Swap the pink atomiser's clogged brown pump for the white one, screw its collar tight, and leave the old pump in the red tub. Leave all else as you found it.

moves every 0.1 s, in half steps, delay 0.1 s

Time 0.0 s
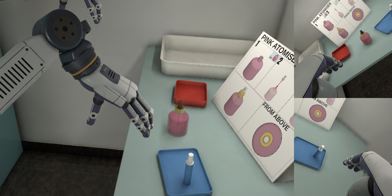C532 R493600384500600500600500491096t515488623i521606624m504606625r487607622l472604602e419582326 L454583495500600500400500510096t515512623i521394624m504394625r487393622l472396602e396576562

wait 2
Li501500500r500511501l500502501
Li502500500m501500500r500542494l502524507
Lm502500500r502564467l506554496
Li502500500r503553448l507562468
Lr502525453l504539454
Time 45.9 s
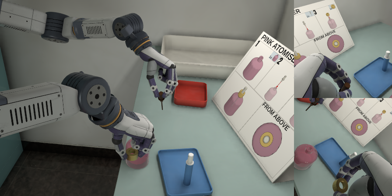C532 R500625390500600500589500545022t514528624i524564626m506565625r490543556l478542551e418565323 L520622451502589455402510516007t516465624i524443625m507442625r490458556l478458551e429602523

Rt501505499m500499500r500500501l501499501 L537522564538510491500
L537522566538510491500
Rt501506499r500499502 L537522564538510491500
Rl501500501 L537522564538510491500
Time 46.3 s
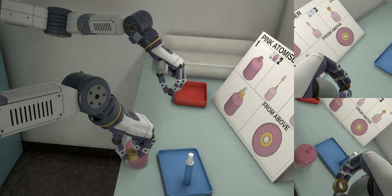C532 R500625390500600500589500545022t515528624i524564626m506566625r490543557l478541552e418565323 L528627465505598479404510526007t516465624i524443625m507442625r490458556l478458551e432597522

Rt501505499i499496499 L536524561538510491500
Rt501504499r500500501l500500502 L537524564538510491500
Rr500500501 L537524566540510491500
Rr500500501 L537524566538510491500e510482490
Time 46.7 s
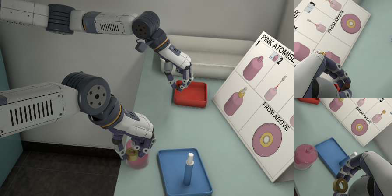C532 R500625390500600500589500545023t515527625i524565626m506566625r490542559l479541553e418564323 L536632479511599505407508535007t516465624i524443625m507442625r490458556l478458551e434594519

Rm500499500r500500501l501499501 L535526563538510491500
Rt501505499 L535526563538510491500
Rt501506499 L533524555534510492500
Rm500499499 L525516543525508494500
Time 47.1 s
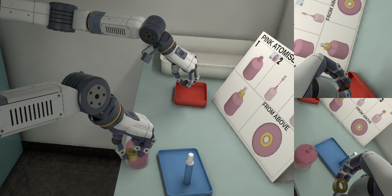C532 R500625390500600500589500545023t515527624i524564626m506566625r490542560l479540555e418565323 L544637493518594530410503543007t516465624i524443625m507442625r490458556l478458551e436591516

Rt500505499 L516510525517504495500
L506504513
Lm499509496r500499499
Rt501506499m500498500r500500499l500501499
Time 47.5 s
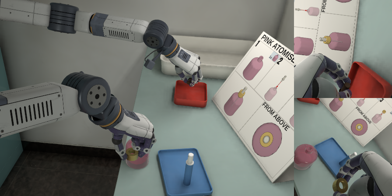C532 R500625390500600500589500545023t515528624i524565626m506566625r490542560l479540555e418565323 L547639500522588542412500547007t516465624i524443625m507442625r490458556l478458551e437591514

Ri499495499
Rr500500498
Rl500500499 L500508500
Rt501505499i499496499m500499499 L502520500
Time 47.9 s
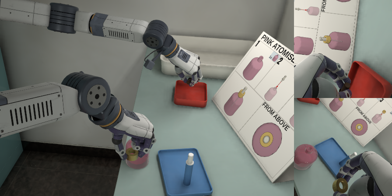C532 R500625390500600500589500545022t515527625i524564626m506566625r490542559l478541554e418565323 L547639500522588542412500547007t516465624i524443625m506443625r490457556l478458551e437591514

Rt501504499r500500501 L502540500
Ri500497499l501500501 L504552501
Rr500500502 L502556500
Rt500505499 L502548502
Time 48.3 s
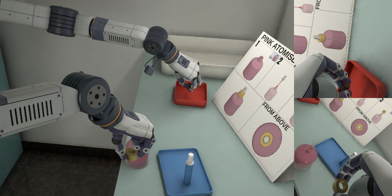C532 R500625390500600500589500545023t515527625i524564626m506565625r490542559l478541553e418565323 L548646500522588542412500547007t516465624i524443625m506443625r490457556l478458551e437593511

Rt500507499i499496499 L502536500
Rt501508498i499495499m500498500r500500499 L500526500t502487496i499507498m500507497
Rr500500498l500500499 L500514500t501495499i499503499m500503499
Rr500501498 L500506500t500501500i500499500m500499500
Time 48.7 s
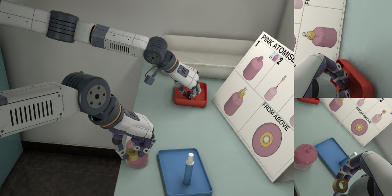C532 R500625390500600500589500545022t514528624i524564626m506566625r490542560l479541554e418565323 L548654500522588542412500547007t516465624i524443625m506443625r490457556l478458551e438596508

Rt501506499 Lt500503500i500497500m500497500
Rt501505499 Lt500504500i500495500m500495500
Lt499506500i500493500m500492500r500501502l500501501
Rt501505499i499496499m500499499r500499501l500500501 Lt499504500m500495500r500502506l501502505
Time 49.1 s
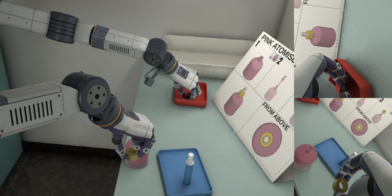C532 R500625390500600500589500545022t515528624i524564626m506566625r490542558l479541553e418565323 L548655500522588542412500547013t516468624i524440625m507440625r490457556l478458551e438596507

Li500497500r500501505l500502504
Lr500499505l501502504
Rr500500501 Lr500501504l500501504
Rm500498500 Lr500501505
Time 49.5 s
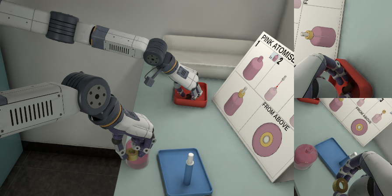C532 R500625390500600500589500545023t515528624i524564626m506566625r490541559l478541554e418565323 L548655500522588542412500547022t515472624i524435625m507435625r490459561l478460555e438596507

Rt501506499i499495499 Ll500500503
Rr500500499
hold
Rt500505499i500496499m500499500 L500494500
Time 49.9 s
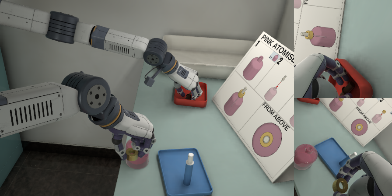C532 R500625390500600500589500545022t515527624i524564626m506565625r490542560l478541554e418565323 L548655500522588542412500547022t515472624i524435625m507435625r490460566l478461559e438596507

Rr500500501 L500482500
Rt500504499 L500460498
Rt501503499i499497499l501499501 L499434494496500501500
Rm500499499r500499502l501499502 L495424481489496502500t500504500i500496500m500496500
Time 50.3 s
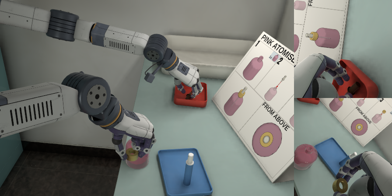C532 R500625390500600500589500545023t514527624i524564626m506566626r490542560l478541554e418565323 L548649500522588541412500547022t515472624i524435625m507435625r490460566l478461559e437595509

Ri499498499 L493436462477490502500
Rt501505499i499497499 L490458443467488502500e500488510
Rt501508499i499496499m500498500 L489474437463486504500
Rt501512497i499493498m500496499r499501498l500501498 L487484435462486505500
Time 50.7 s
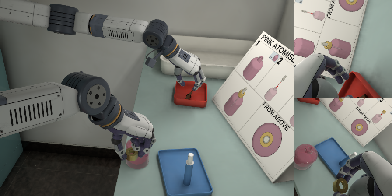C532 R500625390500600500589500545023t515527624i524564626m506566625r490541562l479540556e418565323 L546638491519594527409507540030t515476624i524431625m507431625r490460566l478461559e437592513

Rt501512497r500500497 L488486433462484505500
Rt501510497 L486488432463484504500
Rt501508498i499494498r500501497l500501498 L487486435461486503500
Rt501507499m500497499l500501498 L487488437461486503500
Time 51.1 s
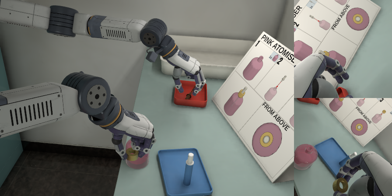C532 R500625390500600500589500545022t515528624i524564626m506565625r490541559l479541554e418565323 L543635476514599503405513528030t515476624i524431625m507431625r490460566l478461559e437593512

Ri499495499 L487488437463486504500
L487490435463484504500
Rm500498499 L488486433463484504500
Rt501506499i500496499 L486490432463486504500
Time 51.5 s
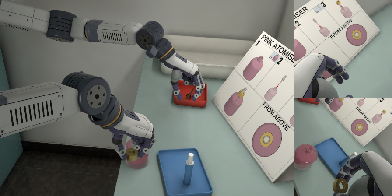C532 R500625390500600500589500545022t515528625i524564626m506565625r490542557l478542552e418565323 L541633463513597478402516513030t515476624i524431625m507431625r490460566l478461559e436597511

Rt501505499m500499500r500500501l500499501 L486488432463486504500e495520493
Rr500500502 L485490436463486504500
Rt500504499i499497499l501499502 L487488435461486503500
Rt500503499m500499499r500499503l501499502 L485492434461486503500
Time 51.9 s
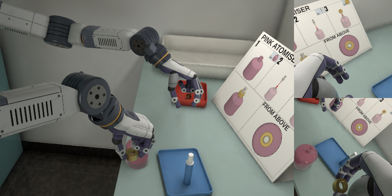C532 R500625390500600500589500545023t515527625i524564626m506566626r490542559l478541553e418565323 L538630448514588455401515499030t515476624i524431625m507431625r490460566l478461559e435601510

Ri499498499l501499502 L486490432463486504500
Rr500499503l500500502 L485492434463484504500
Rt501506499i499497499r500500501 L486490432463484504500
Rt501510498i499495499m500497499r500500499l500501500 L486494432463486504500
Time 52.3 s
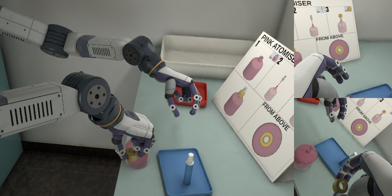C532 R500625390500600500589500545023t514527624i524564625m506566625r490541562l479540556e418565323 L535627434518574435402511485030t515476624i524431625m507431625r490460566l478461559e433608505

Rt502512497i499493499m500496499r500500497l500500498 L486496428463486504500
Rl500501498 L491506425465486504500
Rt501510498i499493498r500500497l500501498 L496518418469488503500e489528439
Rt501508498i499494498l500501498 L501526425477490502500
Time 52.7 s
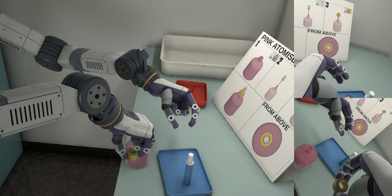C532 R500625390500600500589500545022t515528624i524564626m506566625r490541559l478541554e418565323 L533626419523556421404503474030t515476624i524431625m507431625r490460566l478461559e430616497

Rt501506498i499495498m500497499r500501498l500501498 L504526446488494500500
Rt501505499m500498500l500500499 L505520470
Ri499496499m500499500r499501501l501499500
Rt501508498i499495499m500498499l501499501 L500502498500500500500
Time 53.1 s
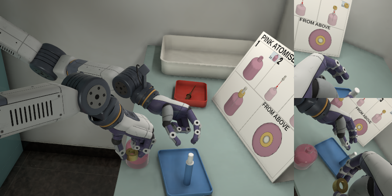C532 R500625389500600500589500545022t515527624i524564625m506565625r490542557l478542552e418565323 L534631409526550417405500470030t515476624i524431625m507431625r490460566l478461559e429618487

Rt501510498m500497499r500501500l501500500
Rt501509498r500501499
Rt500508498
Rt500507499 L503506492t500495499i499503499m500503499
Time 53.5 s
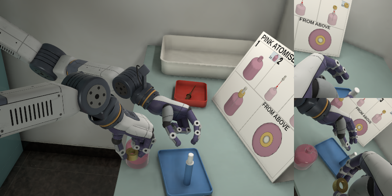C532 R500625390500600500589500545022t515528624i524564626m506565625r490543558l479541552e418565323 L534631409526550417404500470030t515476624i524431625m507431625r490460566l478461559e429618487

Rt500506499m500498499 L505510483t500498500i500502500m500502500
Ri500495499 L507516471t500495499i500503499m500503499r500500499
Rt501506499i500496499r500499501 L510520465t501490498i500505499m499505498r500500497l501499498
Rt501505499i500497499m500499500l500499501 L510520467t500499500i500501500m500501500r499500500l501500500
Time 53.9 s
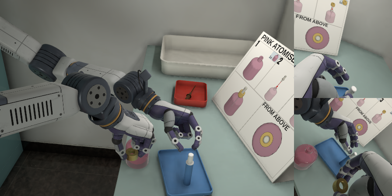C532 R500625390500600500589500545022t514527624i524564626m506565625r490543558l479541552e418565323 L535633405526550417404500471023t515472624i524434625m507433625r490460566l478461559e430618483

Rr500499502l500499502 L509516475t500504501i500498501m500498501r500500501l500500501
L504510487i500497501
Lt500504501l500500501
Rr500500501 L500500500
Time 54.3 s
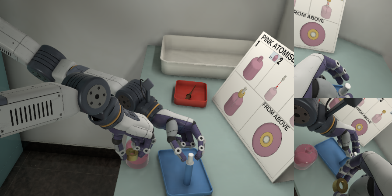C532 R500625390500600500589500545023t514527624i524564626m506566625r490541560l478540554e418565323 L536636400526550417404500471025t515473624i524433625m506433625r490460566l478461559e431616477

Lt500495500i500504500m500505500
Rl500500501
Lt500495500i500505500m500505500
Lt500496500i500505500m500505500
Lt500496500i500505500m500505500
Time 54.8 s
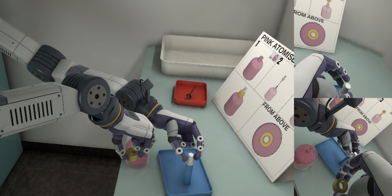C532 R500625390500600500589500545023t514527624i524564626m506566625r490542560l478540555e418565323 L536636400526550417404500470017t515469624i524437625m506437625r490460566l479461560e431616477

Lt500496500i500505500m500505500
Lt500496500i500505500m500505500
Lt500501500i500505500m500501500
Lt500494498i499502499m500503498
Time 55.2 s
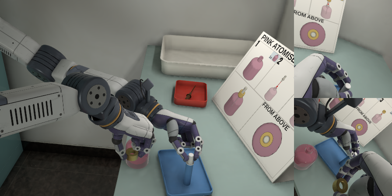C532 R500625390500600500589500545023t514527624i524564626m506566625r490542560l478540555e418565323 L536636400526550417404500470010t515467625i524442626m506442626r490460566l479461560e431616477

Lt501487496i499504498m499505497r500500497l500500497
L500498500t502480493i498506497m499507496l501500497
L500490500t502482494i499507497r500500497
L500476500i498509497m500508497r500500497l501499497
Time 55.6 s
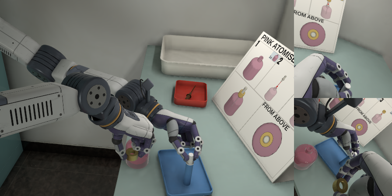C532 R500625390500600500589500545023t514527624i524564626m506566625r490542560l478540555e418565323 L536636400526550417404500470007t515465624i524442625m506443625r490460564l479461557e431616477

L500454500r500500497
L500436500
L500426500t501484494r500500497l500500498
L498424500e516476513
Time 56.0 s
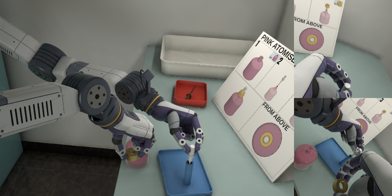C532 R500625390500600500589500545023t514527624i524564626m506566625r490542560l478540555e418565323 L536628400526550417405500470007t515465624i523443626m506443625r490460561l479460555e432614478

L486432508500504500500
L471446517502508500500m499508496r500499498l500499498
L447470535502514498500
L424488549502518498500
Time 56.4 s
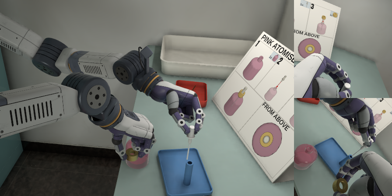C532 R500625389500600500589500545023t514527624i524564626m506566625r490542560l478540555e418565323 L534614402524551417404501472007t515465624i523443626m506443625r491460558l479460553e433612483

L410502559504522499500r499499499l500499499
L408502559504522499500
L413504554504522499500e463518593
L423504547502520498500r500499499e466510585
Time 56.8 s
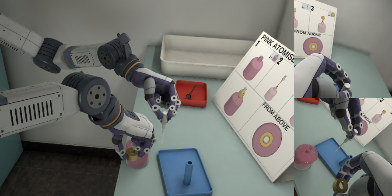C532 R500625390500600500589500545023t514527624i524564626m506566625r490542560l478540555e418565323 L517613413514552416401503485007t515465624i523443626m506443625r490458557l478458551e427619500

L441504534502516498500
Rt502505499m500498499l501500500 L461504524502512500500
L482500511
hold
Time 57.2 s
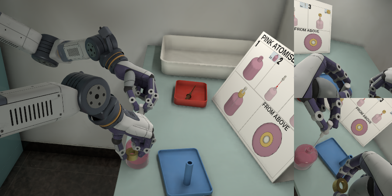C532 R500625390500600500589500545023t515527624i524564626m506566625r490542560l478540555e418565323 L504613420506554416400504495007t515465624i523443626m506443625r490458556l478458551e422620514

hold
hold
Ri499496499
hold
Rl500500499 L500506500500500498500
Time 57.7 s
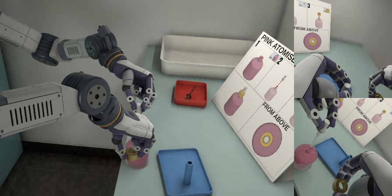C532 R500625390500600500589500545023t516527625i524564626m506565625r490542560l479540555e418565323 L503613420505554416400503497007t515465624i523443626m506443625r490458556l478458551e421620514

L502514500
Rt500506498r500500499 L502524498500500498500
L502530498498500498500
L500538500
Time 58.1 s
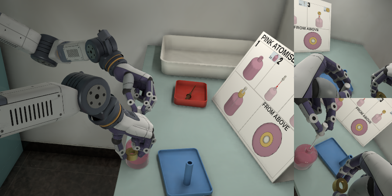C532 R500625390500600500589500545022t515527624i524564626m506565625r490541560l478540554e418565323 L504617420505554416400505497007t515465624i523443626m506443625r490458556l478458551e421621514

Rt501509499i499495499m500497499 L500548500
Rt501512497i499493498m500495498r500501498l500501499 L500552500
Rt501513497i499492498l500501498 L500544500
Rt501511497i499493498r500501497 L500536500
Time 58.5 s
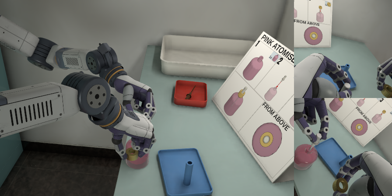C532 R500625390500600500589500545021t515528624i524564626m506565625r490542559l478541554e418565323 L504626420506554416400505497007t515465624i523443626m506443625r490458556l478458551e418624514

Rt501509498i499494498m500496499l500501498 L500530500
Rt500507498m500497499 L500528500t500484495m500507497r500499500
Ri499495499 L500526500
Rt500506499l501500501 L500520500
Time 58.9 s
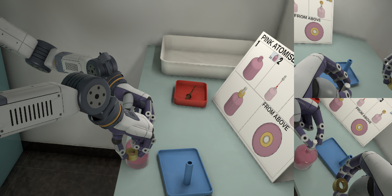C532 R500625390500600500589500545022t515528624i524564625m506565625r490543557l478542551e418565323 L504632420506554416400505497007t515465624i523443626m506443625r490457556l478458551e416627514

Rt501508498r500500501l501499501
hold
hold
Rt501506499i499496499m500498500 Lt500491497i499505498m500504498
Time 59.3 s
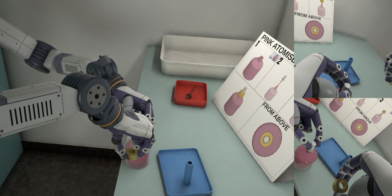C532 R500625390500600500589500545022t515528624i524564626m506565625r490542557l479541552e418565323 L504633420506553416400505497007t515465624i523443626m506443625r490457556l478458551e415627514

Rl500500501 Lt500499500i500501500m500501500
Rm500498499r500500501 Lt500502500i500498500m500498500
Rt501506499 Lt500504500i500496500m500496500
Rt501505499i499497499m500499499r500499501 L500502498t500509500i500490500m500490500r500501502l500501501
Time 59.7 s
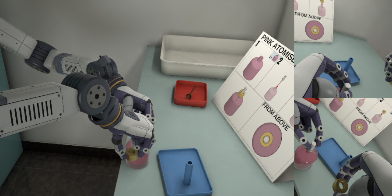C532 R500625390500600500589500545022t515527624i524564626m506565625r490542558l478541553e418565323 L504634421506554416400505497010t515467625i523441626m506442625r490457556l478458551e415627514

Rr500499501l501499501 Lt500522499i500479499m500478499r500502503l500502504
Rr500499501 Lt500517500i500482500m500482500r500503505l500501503
Rt501507499i499496499m500498500 Lr500501506l501501505
Rt501508499i499495499 Lt500502500i500497500r500500504
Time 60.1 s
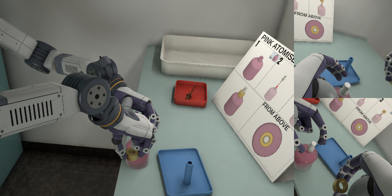C532 R500625390500600500589500545023t515527624i524564626m506566625r490541559l479540554e418565323 L504634420506554416400505497048t515485624i523422625m507422625r490459560l478460554e415627513

Rt501508498m500497499r499501499l500501499 Lr500500504l500500503
Rt501507499 Ll500500502
Rt500505499i500496499m500498499 Ll500500502
Rr500500501l500500501 L500502500t500510500i500490500m500490500r500500502
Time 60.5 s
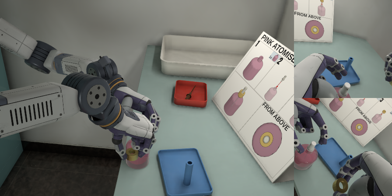C532 R500625390500600500589500545022t515528625i524564626m506565625r490542559l479541553e418565323 L504634420506554416400505497050t515486624i523421625m507421625r490460565l478460558e415627513

Rt500504499m500499500 L500504500t500514500i500486500m500486500r500500501
Ri499497499r500499502l500499502 L500508500498500502500l500501501
Rt501503499i499498499r500499502 L500512500495500503500
Rm500499500r500499502l501499502 L500514502493500503500
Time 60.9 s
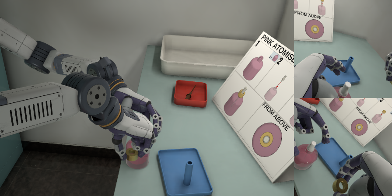C532 R500625390500600500589500545023t514527625i524564626m506566625r490541560l478540555e418565323 L504635420505553415400505497076t515498624i523408625m507408625r490460566l478461559e415628513

Rr500500502 L500514502493500503500
Rt501506499i500496499r500500501 L502516502495500503500
Rt501508498i499495499m500497499r500500499l500500499 L502514500495500503500
Rt501509498r500500497l500501498 L500514500495500503500
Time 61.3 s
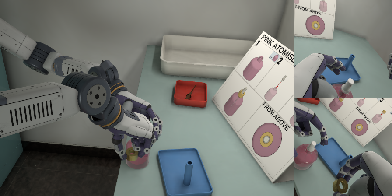C532 R500625390500600500589500545023t515527624i524564625m506566625r490541562l479540556e418565323 L504638421504550413400502496078t515500624i523407625m507407625r490460566l478461560e414628513

L500518500495500503500
Rt500507499r500501497l501501498 L500526498
Rl500501498 L501536496
R501500504t500506499 L498544498
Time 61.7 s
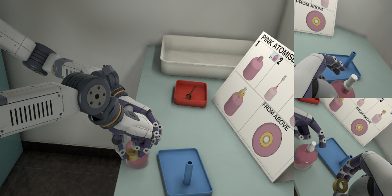C532 R500625390500600500589500545022t515528624i524564626m506565625r490541559l479541554e418565323 L504642420503547412400500497078t515500624i523407625m507407625r490460566l478461560e413629513

R501500514t500505499i500496499m500498499 L498540498e496502499
R504498533i500497499r500500501l501499501 L500530498t500496500i500501500m500502500
R506498556 L502514500t500488501i500505501m500505500r500500498l501499498
R509498577t501504499m500499499r500500502l501499502 Lt500495500i500502500m500502500r499500500l501500500
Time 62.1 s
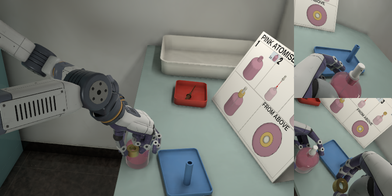C532 R501625394500600500589500545022t514527625i524564626m506565625r490542559l479541553e420564325 L504649420503547412400500496075t515498624i523407625m507408625r490460566l478461560e413630512

R510498593r500499502e539490568 Lt501481499i500510500m500510499r500500498l501500498
R511496595l500500502 Lt501472496i499515499m499514498r500500497l500500497
R510496589t501506499m500498500l500500501 Lt502461492i499520499m499519497l501500497
R508502567500502498500t501509498i499495499m500497499r500501499l500500499 Lt502469494i499515499m499516497r500500497l501500497
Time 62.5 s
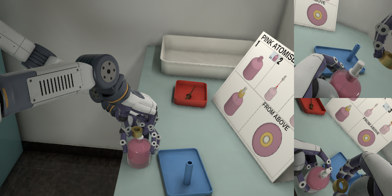C532 R503624412499600500589501545023t515527624i524564625m506566625r490541561l479540555e427563337 L504649420503547412400500496059t515487624i523414626m506413625r490460563l479461557e413630512

R503512539r500501498l500501498 Lt502471494i499517498m500518497r500500497l501499498
R501516514r500501497 Lt501478496i500513499m500514498l500500498
Rt501507498l500501498 Lt501485498i500510499m500511499r500500497l500500498
Rm500498500 Lt500490499i500507500m500508500l500500498
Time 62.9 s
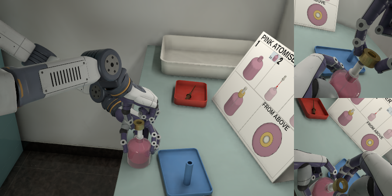C532 R504626419500600500590500545022t515528624i524564626m506565625r490542559l478541553e430564345 L504649420503547412400500496058t515488624i524415626m506414625r490460560l479460554e413630512

Rt500506499i499496499 Lt500492500i500504500m500506500r500499497l500499498
Lt501486499i499507500m500509499r500499499
R500500500t501507499i499495499m500497499 Lt501476497i499511499m500513498r499499499l500499499
Lt503465492i499517498m499519496r499498499
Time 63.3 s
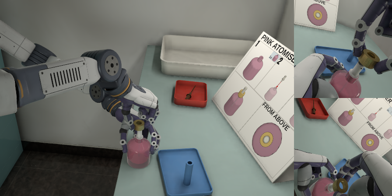C532 R504626419500600500590500545022t514528624i524564626m506566625r490542558l478541552e430564345 L504649420503547412400500496059t515489624i523415626m507414625r490459557l479460552e413630512

Rt501505499i499496499m500498499r500500501l501499501 Lt503463491i499518498m499520496l500499499
Lt503464491i499518498
Rt500504499i500497499m500499500r500500502l501499502 Lt502468493i499517498m500518496r500499499
Lt502473495i499514499m500516497
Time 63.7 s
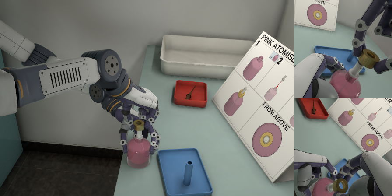C532 R504626419500600500590500545022t515527625i524564626m506565625r490542559l479540553e430564345 L504649420503547412400500496057t516488624i524416625m506414625r490458557l478459551e413630512

Rt500503499i500498499r500499502l500500502 Lt501479497i499511499m500513498
R502506502r500499502 Lt501485499i499508500m499510499
R503514505t501504499i499497499 Lt501488499i499506500m499508499
R503524505t501507499i499496499m500498499 Lt501489499
